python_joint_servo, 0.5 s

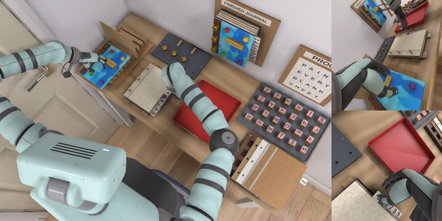R joints 85 12 -66 68 -139 108 -51, 502 109 56, 3 64 -77, -5 -77 -64, 20, tips 12 23 104, 20 55 106, 6 56 105. L joints 33 114 -47 113 138 -34 -28, 414 423 119, 0 0 -100, -83 55 0, 38, tips 12 -14 104, 20 -65 106, 5 -65 105. Torso joints 243. Base. Camera 163 -223 1029, 24 29 -92, 54 -83 -12
right.servo_j([1.480, 0.216, -1.156, 1.185, -2.421, 1.884, -0.888])
right.gripper.move(0.020)
right.move_thumb(0.012, 0.023, 0.104)
right.move_index(0.020, 0.055, 0.106)
right.move_middle(0.006, 0.056, 0.105)
left.servo_j([0.571, 1.998, -0.821, 1.977, 2.414, -0.599, -0.495])
left.gripper.move(0.038)
left.move_thumb(0.012, -0.014, 0.104)
left.move_index(0.020, -0.065, 0.106)
left.move_middle(0.005, -0.065, 0.105)
torso.move(0.243)
base.move(0.000, 0.000, 0.000)

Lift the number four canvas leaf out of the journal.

right.servo_j([1.471, 0.175, -1.181, 1.124, -2.405, 1.821, -0.872])
right.move_thumb(0.013, 0.022, 0.105)
left.servo_j([0.572, 2.000, -0.821, 1.977, 2.419, -0.599, -0.498])
left.move_index(0.020, -0.064, 0.105)
left.move_middle(0.005, -0.064, 0.105)
